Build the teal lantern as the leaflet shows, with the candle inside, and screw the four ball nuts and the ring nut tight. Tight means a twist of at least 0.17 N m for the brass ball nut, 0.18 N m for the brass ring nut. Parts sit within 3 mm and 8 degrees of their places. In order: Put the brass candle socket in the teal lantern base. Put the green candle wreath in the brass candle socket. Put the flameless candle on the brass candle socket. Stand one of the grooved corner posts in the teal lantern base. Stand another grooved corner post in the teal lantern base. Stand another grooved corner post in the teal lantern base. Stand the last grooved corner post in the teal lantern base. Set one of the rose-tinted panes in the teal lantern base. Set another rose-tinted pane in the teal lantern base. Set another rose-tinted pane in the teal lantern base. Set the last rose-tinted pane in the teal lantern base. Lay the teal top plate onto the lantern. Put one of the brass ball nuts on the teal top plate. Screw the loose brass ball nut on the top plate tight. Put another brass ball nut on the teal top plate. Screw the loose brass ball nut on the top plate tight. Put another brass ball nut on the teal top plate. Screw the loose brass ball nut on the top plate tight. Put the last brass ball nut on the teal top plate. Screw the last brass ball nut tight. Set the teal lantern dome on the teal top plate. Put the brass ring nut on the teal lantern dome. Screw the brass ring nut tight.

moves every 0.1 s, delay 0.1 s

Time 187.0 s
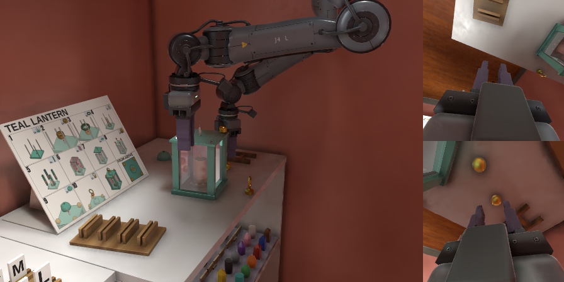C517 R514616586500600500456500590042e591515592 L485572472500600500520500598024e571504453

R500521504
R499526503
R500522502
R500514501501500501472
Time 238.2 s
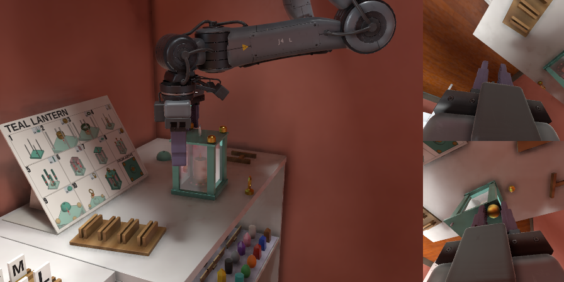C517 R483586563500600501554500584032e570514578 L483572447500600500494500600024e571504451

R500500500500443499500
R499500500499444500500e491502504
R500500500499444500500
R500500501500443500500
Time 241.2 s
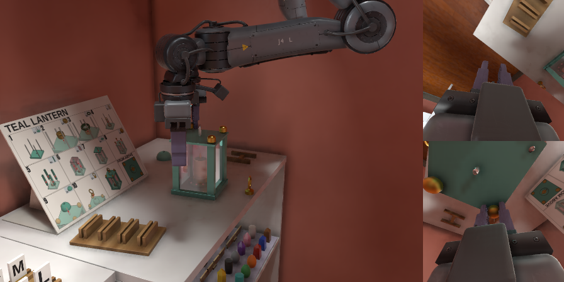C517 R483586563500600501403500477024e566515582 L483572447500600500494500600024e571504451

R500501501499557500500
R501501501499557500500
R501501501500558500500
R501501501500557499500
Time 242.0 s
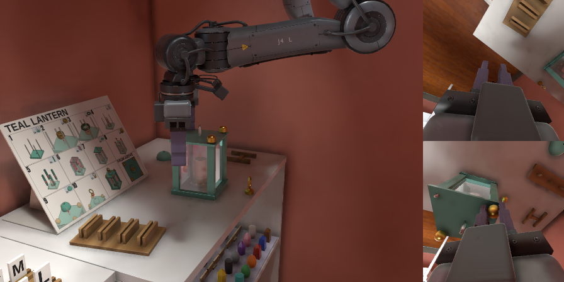C517 R483586563500600500498500600024e570514577 L483572447500600500494500600024e571504451

R501501500500557499500
R501500500500556499500
R501500499500556500500e491502486
R501500499500557500500
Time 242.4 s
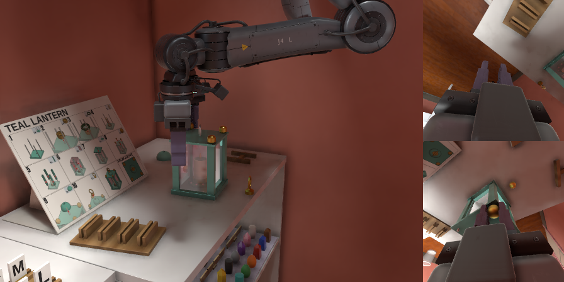C517 R483586563500600500568500573024e568514574 L483572447500600500494500600024e571504451

R501500499499557500500
R500500499499557500500
R500500499500557500500
R500500499500557500500e490500478
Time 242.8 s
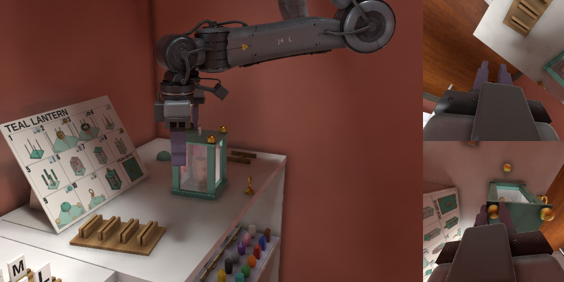C517 R483586563500600500600500493024e564515566 L483572447500600500494500600024e571504451

R500500499500556500500e496500487
R500500499500556500500e499500494
R500500499500557500500e499499495
R500500499500557500500e500500497
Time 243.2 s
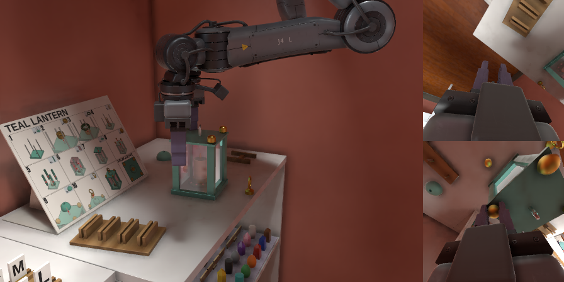C517 R483586563500600500549500413024e561515560 L483572447500600500494500600024e571504451

R500500499500557500500e501500500
R500500499500554500514e500500498
R500500499500539500508e498499493
R500500499500522500500e498500494
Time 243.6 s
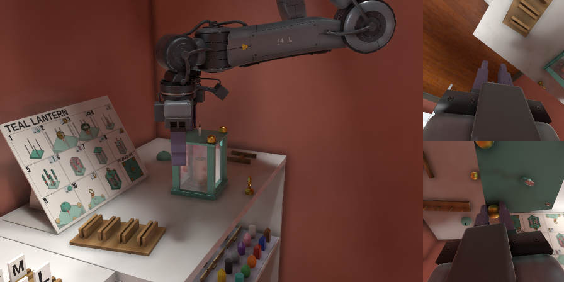C517 R483586563500600500475500403024e561515559 L483572447500600500494500600024e571504451

R500500500500510500500
hold
hold
hold
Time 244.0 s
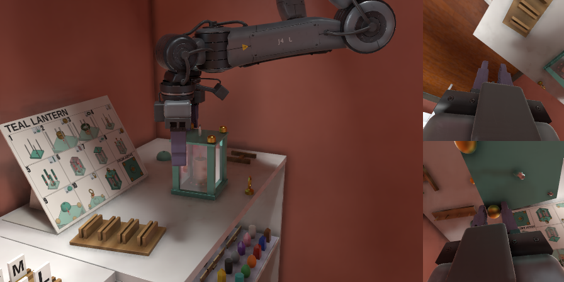C517 R483586563500600500456500410032e560515557 L483572447500600500494500600024e571504451

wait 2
R500500500500475500500
R500500500500451500500e513502530
R501500501500444500500
R500500500499442500500
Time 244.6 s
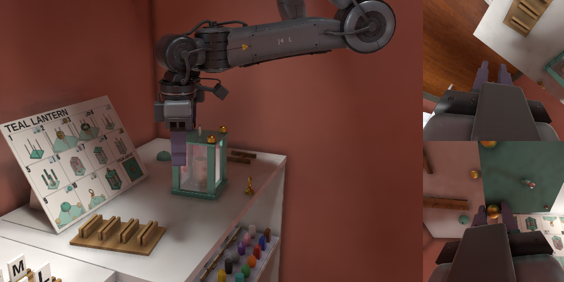C517 R483586563500600500491500400032e562515564 L483572447500600500494500600024e571504451

R499499499499442500500
R500499500500443500500
R501500500500443501500
R500500500499444501500
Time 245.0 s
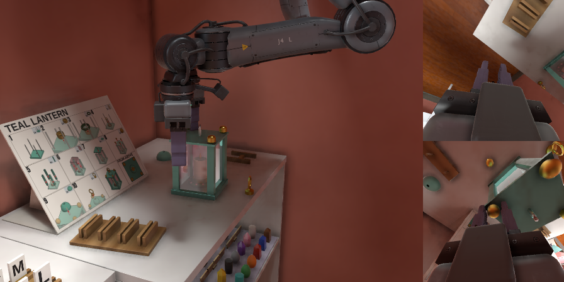C517 R483586563501600500572500431032e567515573 L483572447500600500494500600024e571504451

R500499500499444500500
R500499500500443500500
R500500500500443500500
R500500501499444500500
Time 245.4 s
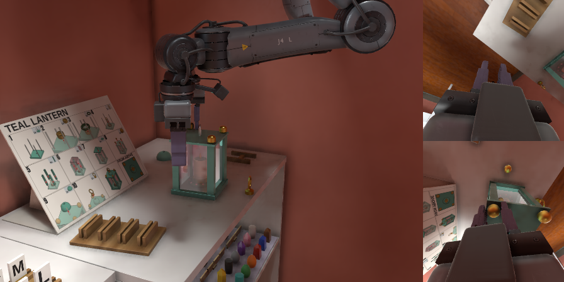C517 R483586563500600500599500512032e570514576 L483572447500600500494500600024e571504451

R500500500499444500500
R500500499500443500500
R500500500500443500500
R500500500500443500500
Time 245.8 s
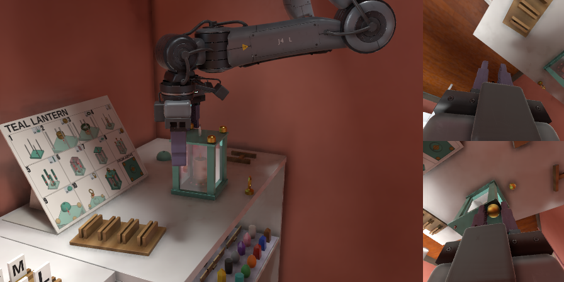C517 R483586563500600500553500585032e570513578 L483572447500600500494500600024e571504451

R500500500500443500500
R500500501500444500500
R500500500500444499500e488503504
R499500500500444499500
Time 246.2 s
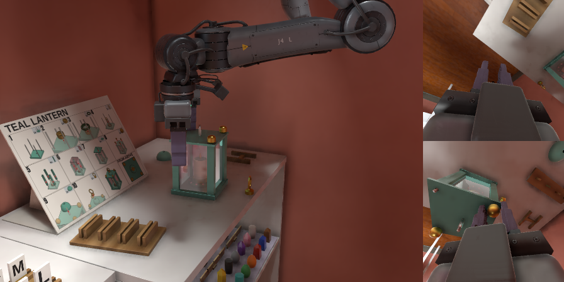C517 R483586563500600501468499595032e568514581 L483572447500600500494500600024e571504451

R499500500499444500500
R500501500499443500500
R500500500500443500500
R499499500500444500500
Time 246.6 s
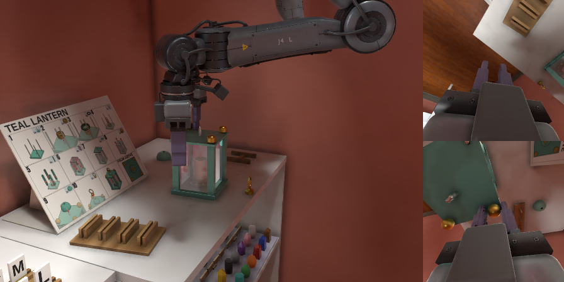C517 R483586563500600500407500536032e562515585 L483572447500600500494500600024e571504451

R500500500500443499500e484500514
R500501500500443499500e491500507
R501501499500444500500e497500502
R500500499500444500500e500501500
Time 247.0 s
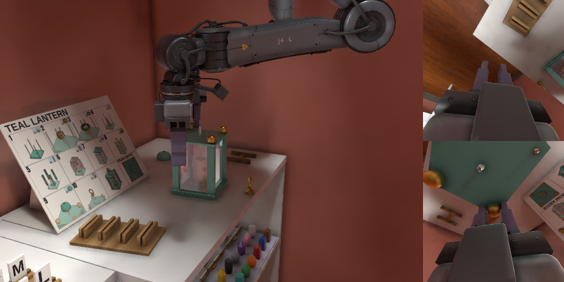C517 R483586563500600500413500450032e556515591 L483572447500600500494500600024e571504452

R500500500500443500500e501500498
R500500500500446500482e501500498
R500500500500461500500e501500498
R500500500500478500500e501500498
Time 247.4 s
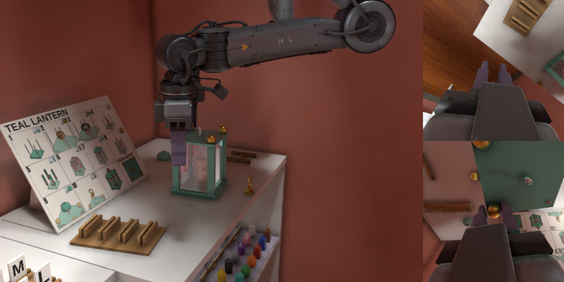C517 R483586563500600500472500404032e556515591 L483572447500600500494500600024e571504451

R500500500500490500500
hold
hold
hold
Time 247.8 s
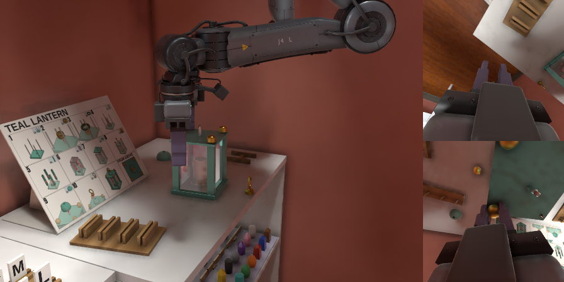C517 R483586563500600500502500400024e556515590 L483572447500600500494500600024e571504451

hold
R500500500500525500500
R500501500500549500500
R500501500500557500500
R500501500500558500500
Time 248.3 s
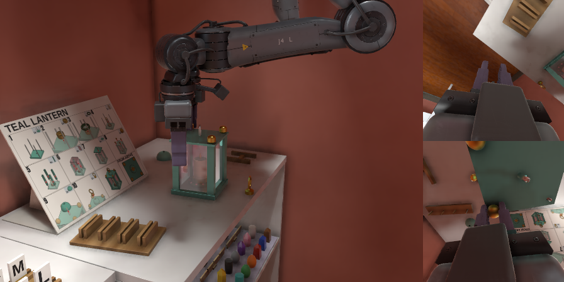C517 R483586563500600500456500410024e560515587 L483572447500600500494500600024e571504451

R500501500500558500500
R500501500500557500500
R500501500500557500500
R500501500499558500500
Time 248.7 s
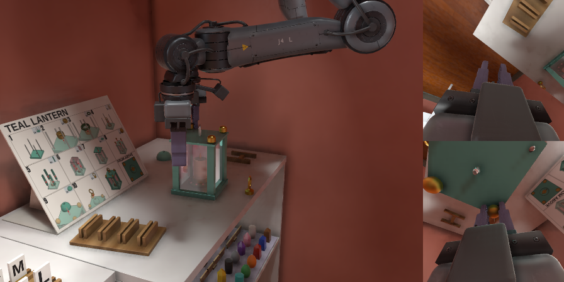C517 R483586563500600501403500477024e566514582 L483572447500600500494500600024e571504451

R500500500499558500500
R501500500500557500500
R501500500500557500500
R501500500500557500500
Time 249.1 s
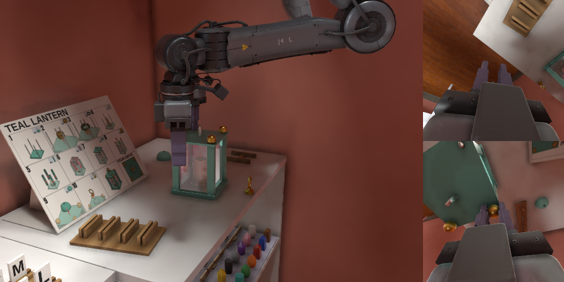C517 R483586563500600500421500561024e570514579 L483572447500600500494500600024e571504451

R501500500500557500500
R501500500500557500500
R501500500500557500500
R501500500500557500500
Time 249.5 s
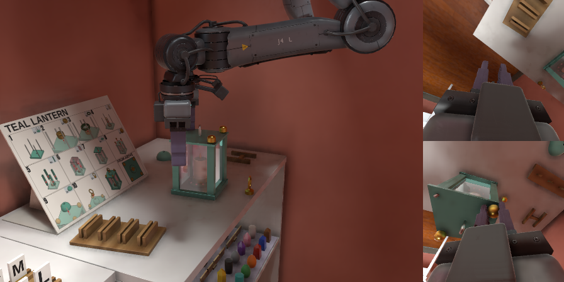C517 R483586563500600500498500600024e570514577 L483572447500600500494500600024e571504451

R501500500500557499500
R501500500499557500500
R501500499500557500500e491502485
R501500499500557500500
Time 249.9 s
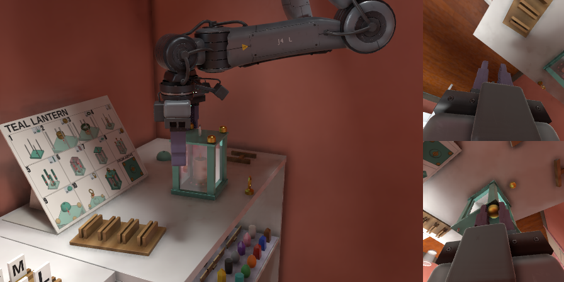C517 R483586563500600500576500565024e569514574 L483572447500600500494500600024e571504451

R500500499499557500500
R500500499499556500500
R500500499500556500500e488501478
R500500499500557500500e490500480
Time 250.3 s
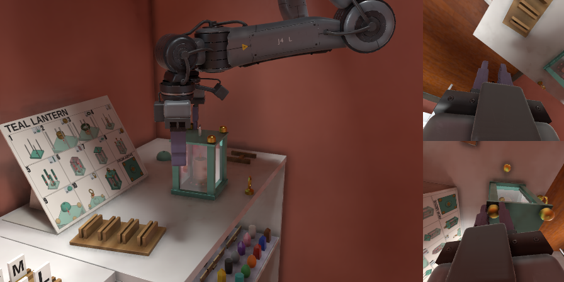C517 R483586563500600500598500482024e563515566 L483572447500600500494500600024e571504452

R500500499499557500500e495500486
R500500499499556500500e499500493
R500500499500556500500e501499499
R500500499500557500500e501499500
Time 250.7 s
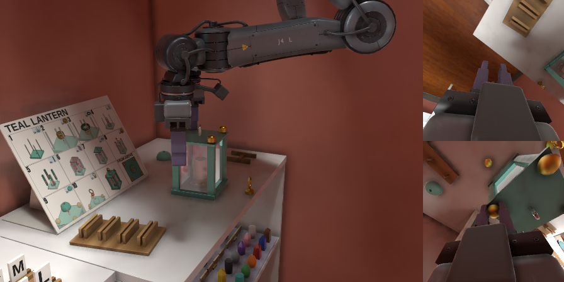C517 R483586563500600500549500413024e561515560 L483572447500600500494500600024e571504451

R500500499500557500500e499500497
R500500499500554500514e497500495
R500500499500540500508e498500496
R500500499500522500500e499500499
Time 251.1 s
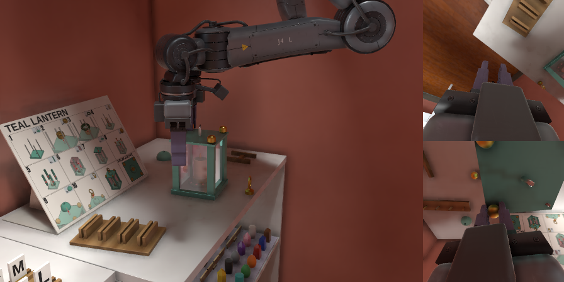C517 R483586563499600500469500405024e561515558 L483572447500600500494500600024e571504451

R500500500500509500500
R500500501500503500500
hold
hold
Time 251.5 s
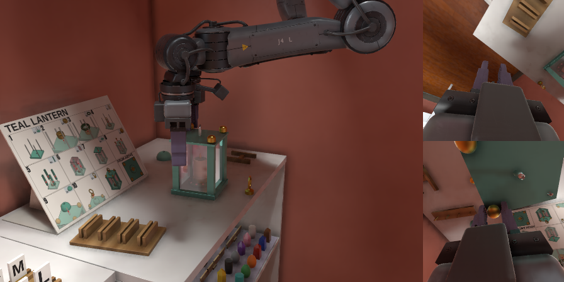C517 R483586563500600500456500410032e560515557 L483572447500600500494500600024e571504451

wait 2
R499500500500475500500
R499500500500450500500
R501500502500443500500e515500530
R501499500499443500500
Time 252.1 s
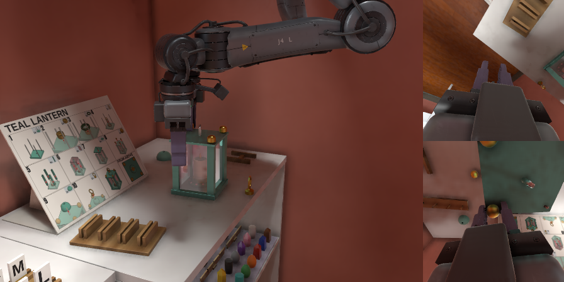C517 R483586563500600500492500400032e562515564 L483572447500600500494500600024e571504451

R500499500499443500500
R500500499500442500500
R500500500500443501500
R500499500499443501500
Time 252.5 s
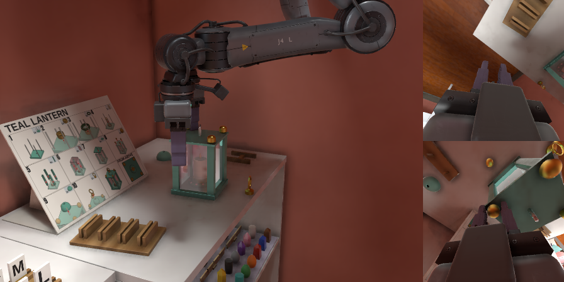C517 R483586563501600500572500431032e567515573 L483572447500600500494500600024e571504451

R500499500499443500500
R500500500500444500500
R500500500500444500500
R500500500499444500500
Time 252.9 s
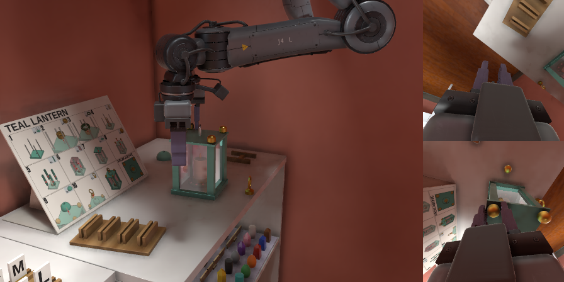C517 R483586563500600500599500512032e570514576 L483572447500600500494500600024e571504451

R500500500499444500500
R500500500500443500500
R500500501500443500500
R500500500500443500500
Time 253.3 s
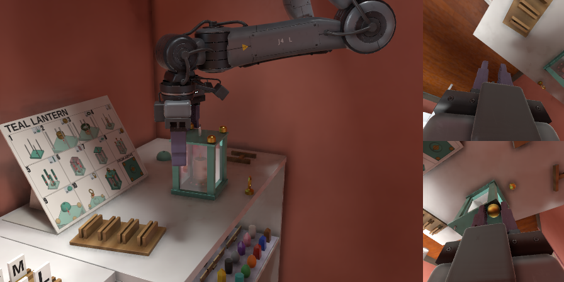C517 R483586563500600500554500584032e570514578 L483572447500600500494500600024e571504451

R500500499500444500500
R500500500500444500500
R500500500500443499500e488503504
R499500500500443499500
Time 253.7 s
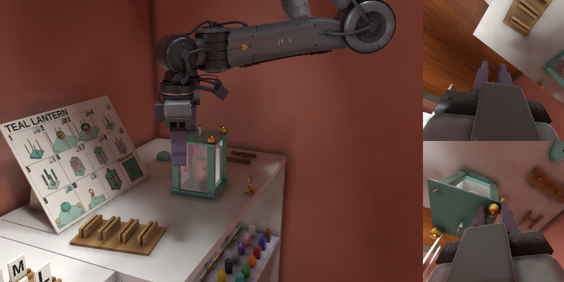C517 R483586563500600501479499598032e568514581 L483572447500600500494500600024e571504451

R499500500499443500500
R500500500499444500500
R500500500500444500500
R499500500500443500500
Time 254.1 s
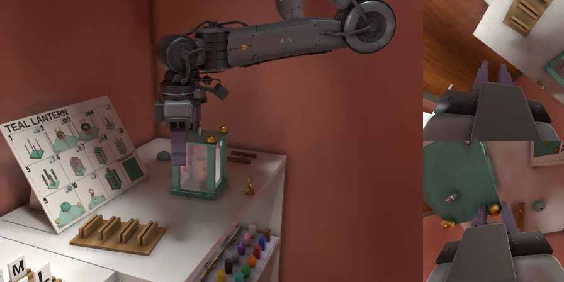C517 R483586563499600500407499536032e562515585 L483572447500600500494500600024e571504451

R500500500500444499500e484500515
R500500500500444499500e492500505
R501501499500443499500e499500499
R500500500500443500500e502501498
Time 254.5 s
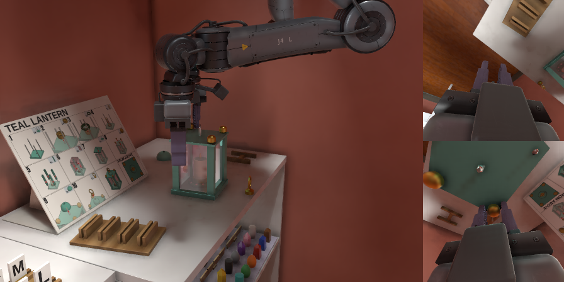C517 R483586563500600500408500460032e556515591 L483572447500600500494500600024e571504451

R500500500500443500500e500500501
R500500500500446500482e499500501
R500500500500461500500e500500500
R500500500500478500500e501500499
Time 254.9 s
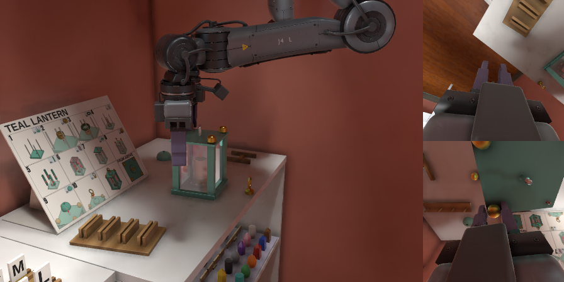C517 R483586563500600500481500402032e556515591 L483572447500600500494500600024e571504451

R500500500500490500500
hold
hold
hold
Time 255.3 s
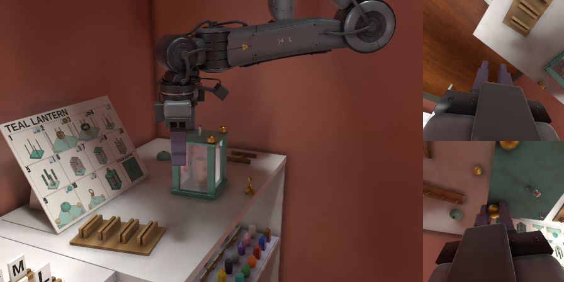C517 R483586563500600500502500400024e556515591 L483572447500600500494500600024e571504451

hold
R499500500500525500500
R499501500500550500500
R499501500500557500500
R500501500500557500500
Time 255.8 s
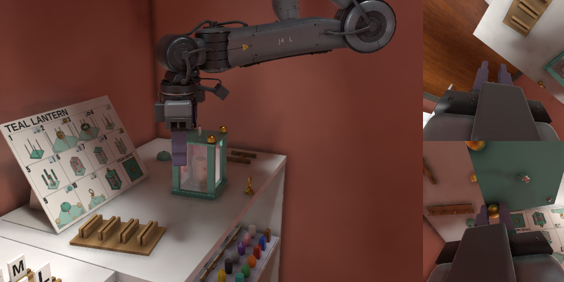C517 R483586563500600500455500411024e559515587 L483572447500600500494500600024e571504451

R500501500500557500500
R500501500500557500500
R500501501500558500500
R500501501500558500500
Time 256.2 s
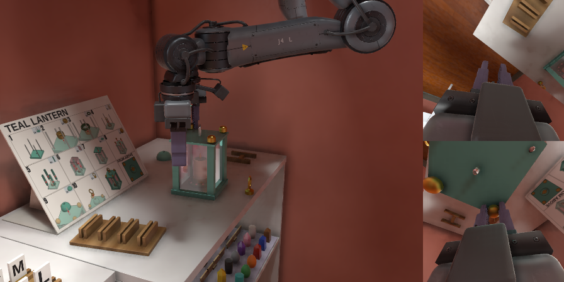C517 R483586563500600501403500477024e566514582 L483572447500600500494500600024e571504451

R500501501500557500500
R500500500500557500500
R501500500500557500500
R501500500500557500500
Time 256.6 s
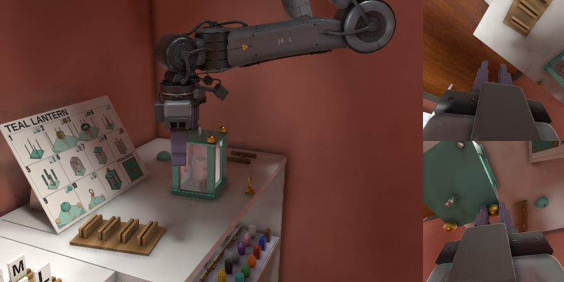C517 R483586563500600500415500553024e569514579 L483572447500600500494500600024e571504451

R501500500500557500500
R501500500500556500500
R501500500500557500500
R501500500500557500500
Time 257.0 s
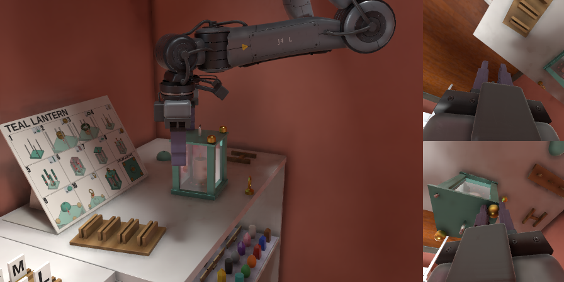C517 R483586563500600500498500600024e570514577 L483572447500600500494500600024e571504451

R501500499500556500500
R501500499500556500500
R501500499500557500500
R501500499500557499500e489504485
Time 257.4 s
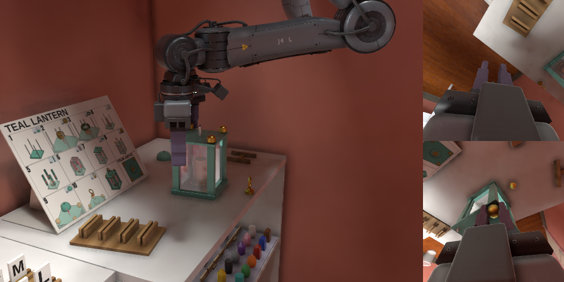C517 R483586563500600500576500565024e569514574 L483572447500600500494500600024e571504451

R501500499499557500500
R500500499499557500500
R500500498499556500500
R500500498500556500500e489500478
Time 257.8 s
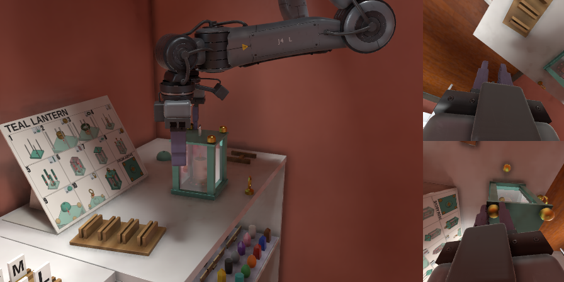C517 R483586564500600500598500482024e564515566 L483572447500600500494500600024e571504451

R500500498500557500500e494500488
R500500498499557500500e498500493
R500500498499557500500e499499495
R500500499500557500500e499499498
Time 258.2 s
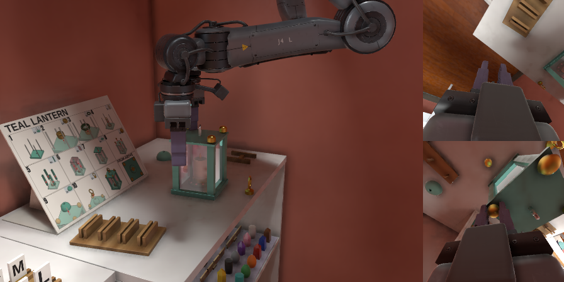C517 R483586563500600500549500413024e561515560 L483572447500600500494500600024e571504451

R500500499500558500500e500499500
R500500499500555500500e499500497
R500500499500540500500e497499492
R500500499500524500500e497499494
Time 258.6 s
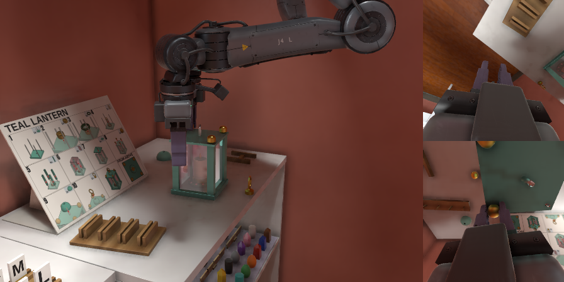C517 R483586563499600500470500405025e561515559 L483572447500600500494500600024e571504451

R500500499499511500500
hold
hold
R500500499500500500515
R500500499500500500508
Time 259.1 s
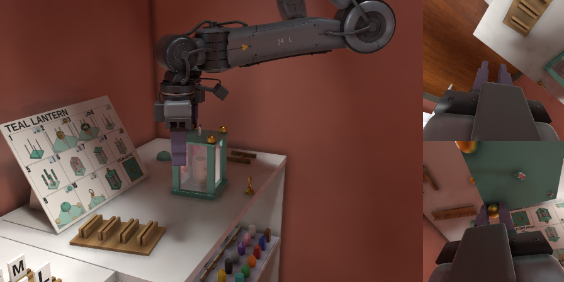C517 R483586563499600500456500410024e560515557 L483572447500600500494500600024e571504451

hold
hold
hold
hold
hold
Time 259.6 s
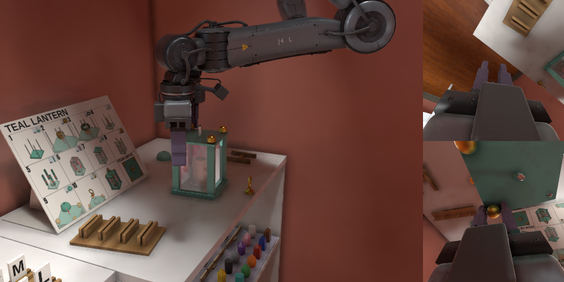C517 R483586563499600500456500410032e560515557 L483572447500600500494500600024e571504451

hold
R499500501500478500500
R499500502500457500500
R500500503500450500500
R501500500500452500482
